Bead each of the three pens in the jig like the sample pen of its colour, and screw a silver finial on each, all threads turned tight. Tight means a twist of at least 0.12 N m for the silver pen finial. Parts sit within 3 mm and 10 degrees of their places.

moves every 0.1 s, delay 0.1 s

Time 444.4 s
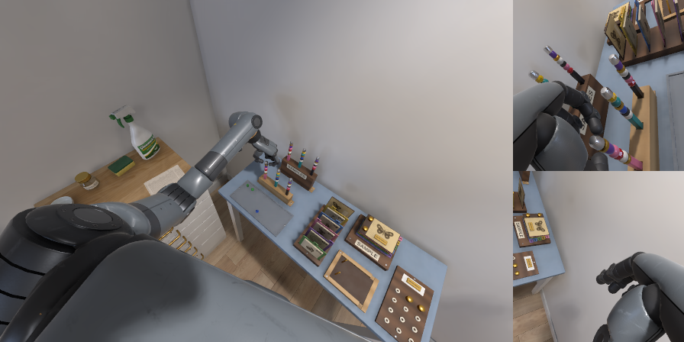C552 R675550217502596472512527595096t517487622i529606623m506607625r482607621e598515175 L509652375499600500400499494011t517473607i526435609m506456569r487459562e444613297 E522553

L499499499500447500500m500501504r500501504
L499499498500447500500e508516466
L499500498501446500500e501509479
L500500498501446500500m500500501e501504491
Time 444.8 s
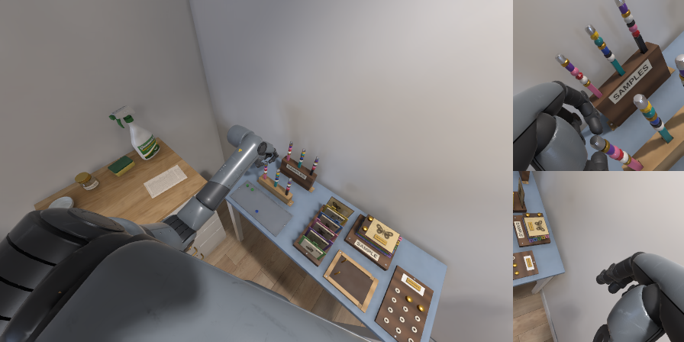C552 R675550217502596472512527595096t517487622i529606623m506607625r482607621e597515175 L508651374499600499435499424009t517472607i526435609m506457574r487460566e445620283 E522553

L501500498501447501500e507500501
L502500499501447501500e512496512
L502499499501447501500e515492522
L501500499500446501500e519487530
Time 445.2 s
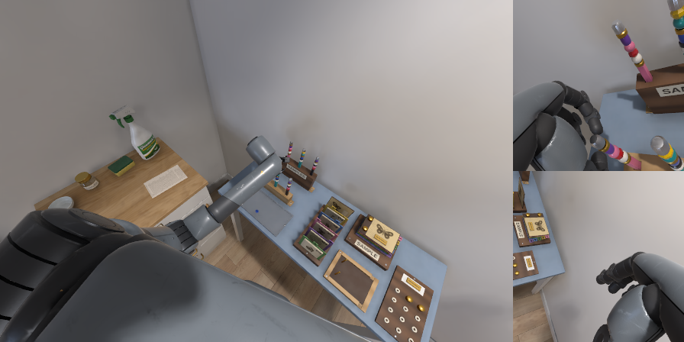C552 R675550217502596472512527595096t517487622i529606623m506607625r482607621e597515175 L508651374500600499509499400009t517472607i526435609m506457575r487460566e449619287 E522553

L499499500500450501500e527486527
L499498501500468501500
L500499500
hold
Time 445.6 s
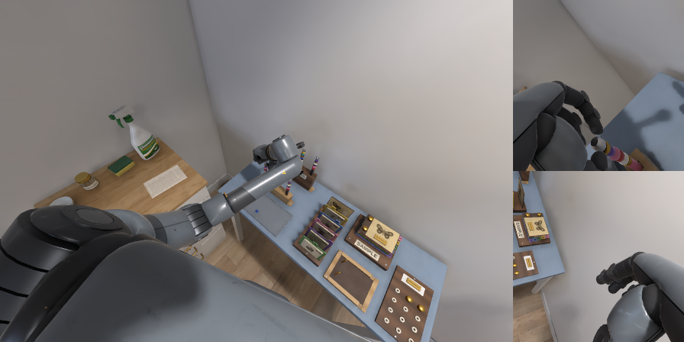C552 R675550217502596472512527595096t517487622i529606623m506607625r482607621e597515174 L508651373500600499562499422009t517471607i526435609m506457575r487460566e457615294 E522553

hold
hold
L500500500500500500500
L500500501t500496501i499505500
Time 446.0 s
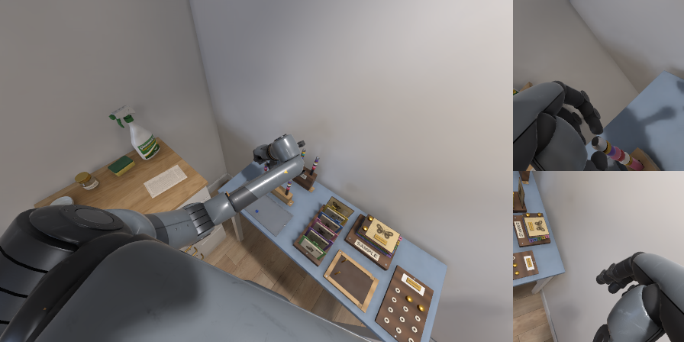C552 R675550217502596472512527595096t517487622i529606623m506607625r482607621e597515175 L508651374500600499562500422009t517471607i526435609m506457575r487460566e457615294 E522553

L499500501
L498500501i499505500
Lt500498500i499505500
Lt500498500i499505500
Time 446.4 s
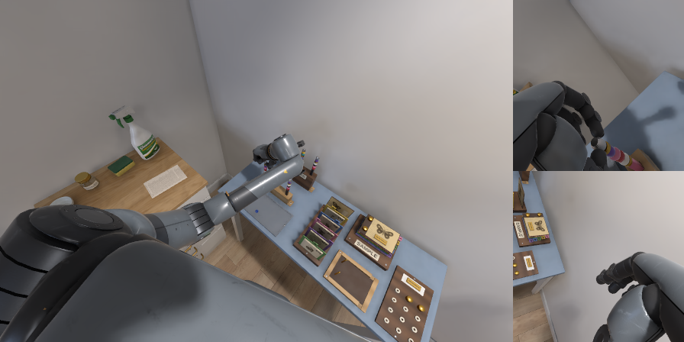C552 R675550217502596472512527595096t517487622i529606623m506607625r482607621e597515175 L508651374500600499562500422003t517468608i525441609m506457575r487460566e457615294 E522553

Lt500501499i500501499
L500500500500504500500t501498497i500503497m500500498r500500499
L499501499500512500500t502494496i500505496m500500497r500500497
L498501500500524500500t501493497m500500497
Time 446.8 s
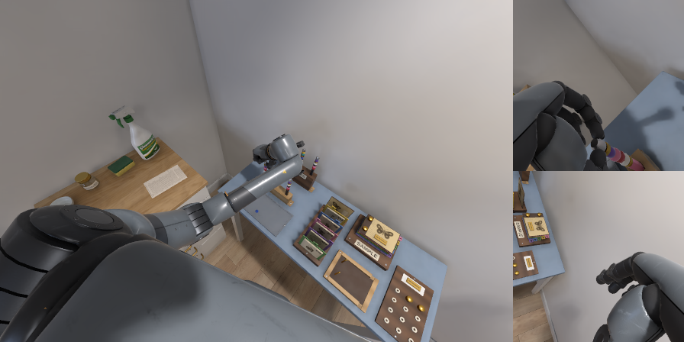C552 R675550217501596472512527595096t517487622i529606623m506607625r482607621e597515174 L507651374500600499556500417002t517468607i525443608m506456573r487460565e454615294 E522553

L498500501500539500500t501493498i500507497m500500497r500500497e458500499
L499500502500549500500m500500497r500500497
L500500502500552500500t501493498m500500497r500500497
L502500501500552499500m500500497r500500497
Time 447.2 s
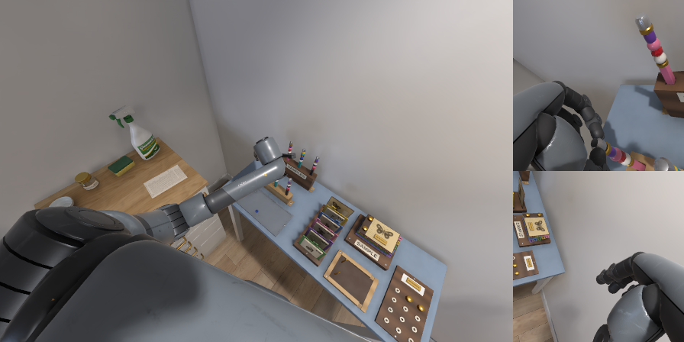C552 R675550217502596472512527595096t517487622i529606623m506607625r482607621e597515175 L508651375499600500493500400001t517467607i525443608m506456569r487460561e436614294 E522553

L502500501499552499500e459479514
L502500501499552500500m500500497r500499497
L502500501500552500500
L502500500499552499500m500500497
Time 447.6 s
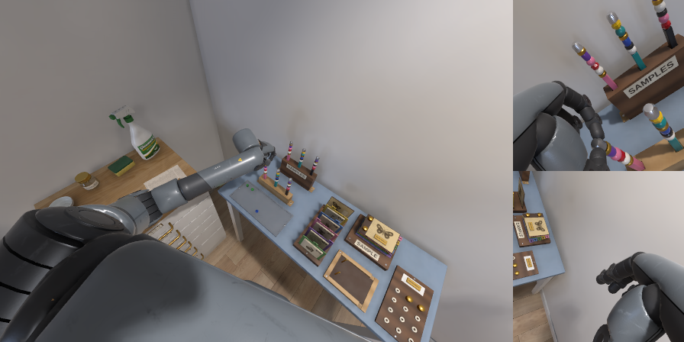C552 R675550217501596472512527595096t517487622i529606623m506607625r482607621e597515175 L508651375498600501425499434001t517467607i525443608m506456566r487459558e421603302 E522553

L501500500499551499500m500499498r500499499
L501500500499551500500
L502500500499552500500
L502500500499553500500
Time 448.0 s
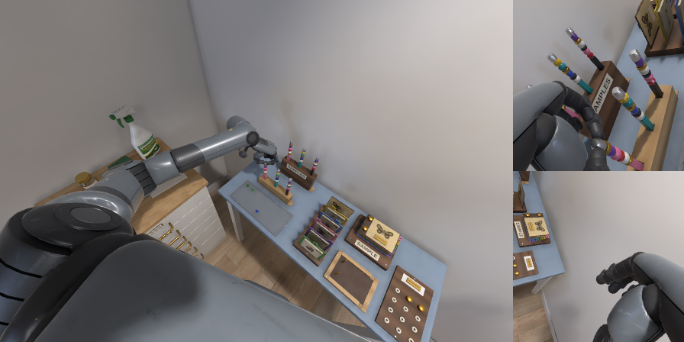C552 R675550217502596472512527595096t517487622i529606623m506607625r482607621e597515175 L509651375499600501400499505002t517467607i525443608m506455564r487458557e424591315 E522553

L502500499499552500500
L502500498499552500500
L501500497499552501500
L501499497499541501500
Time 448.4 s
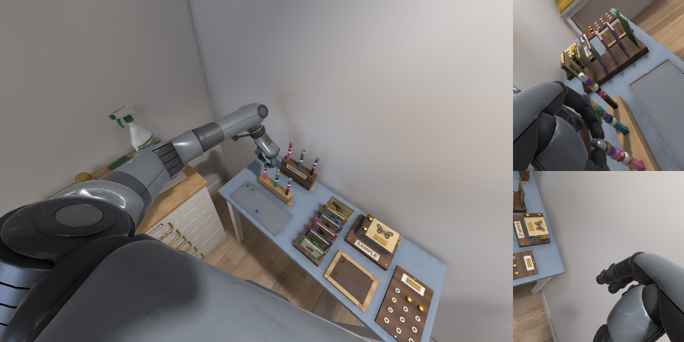C552 R675550217502596472512527595096t517487622i529606623m506607625r482607621e597515174 L510651374501600501432499573002t517467607i525443608m506455564r487458557e445585325 E522553

L501499498499521501500
hold
hold
hold
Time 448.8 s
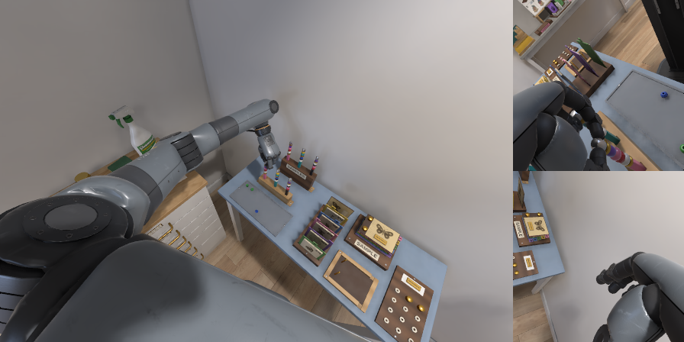C552 R675550217502596472512527595096t517487622i529606623m506607625r482607621e597515175 L510651373500600500447500585002t517467607i525443609m506455564r487458557e451582326 E522553

hold
hold
L500500501500499500500t500495498i499505497r500499500
L500500501500498500500t500498499i500502499r500499500
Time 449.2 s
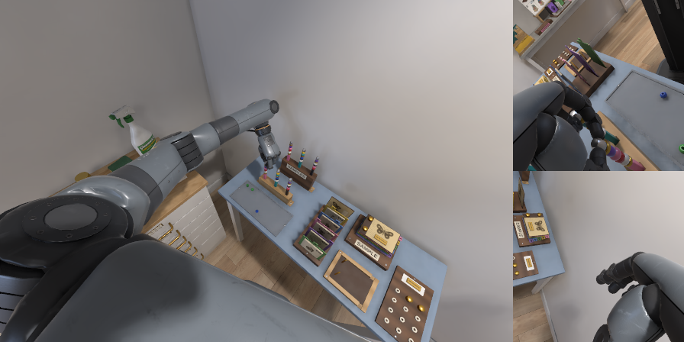C552 R675550217502596472512527595096t517487622i529606623m506607625r482607621e597515174 L510651374500600500446500584002t517467607i525443609m506455564r486458557e451582326 E522553

L500500502500497500500t500501500i500499500r500501500
L500500503500494500500t500501500i500499500r500501500
L500500503500476500500t500502500i500498500
L499500502500457500500t500503500i500498500
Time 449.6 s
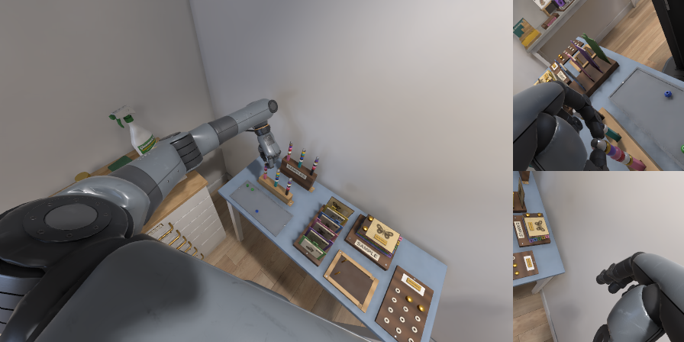C552 R675550217501596472512527595096t517487622i529606623m506607625r482607621e597515174 L510651375500600500433499574004t517469607i525442609m506455564r487458557e447584325 E522553

L497500501500448500500t501505500i501494500m500500502r500500502
L496499500501446499500t501503500m500501505r500501505
L497499499501447499500t500501500m500501507r500501505
L498500499500448499500m500501507r500501506
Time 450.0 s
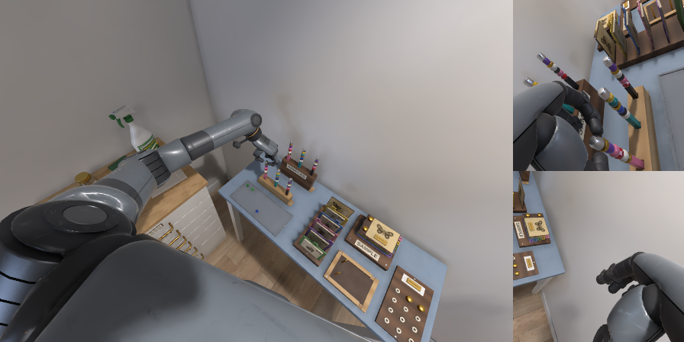C552 R675550217502596472512527595096t517487622i529606623m506607625r482607621e598515175 L509651375498600500400498505010t518473607i526436609m506456569r487459561e426591316 E522553

L500500499500449499500m500500505r500501505
L501500498501449499500m500500503
L500500498501448499500r500500502
L499500498501447499500m500500501
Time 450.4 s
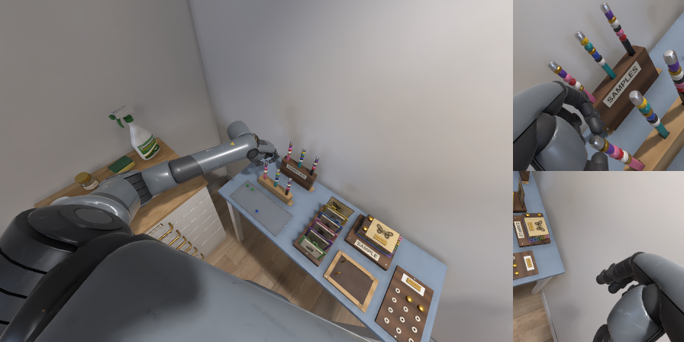C552 R675550217501596472512527595096t517487622i529606623m506607625r482607621e597515175 L508651375499600499425499434010t517472607i526436609m506457574r487460566e419600305 E522553

L499500498501446500500
L500500498501446500500
L501500499501446500500
L501500498501446501500
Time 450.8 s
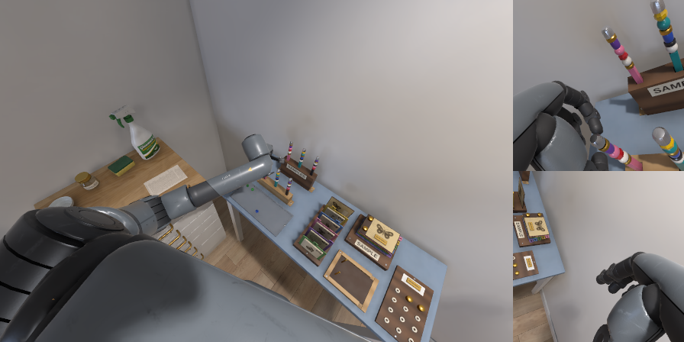C552 R675550217502596472512527595096t517487622i529606623m506607625r482607621e597515175 L508651374501600499495499400010t517472607i526436609m506457574r487460566e434612296 E522553

L500500498500446501500
L500500499500447501500
L500500499500463501500
hold
